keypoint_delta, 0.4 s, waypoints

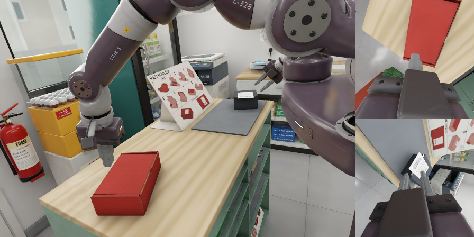R 358 287 1011, -51 70 49, -51 -71 49, 30. L -223 283 485, -14 97 22, 98 16 -9, 0. Base. Camera 432, -5 37 93, 99 14 0

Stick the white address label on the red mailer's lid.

R507605493442408555474397524 L501499501 B500500500
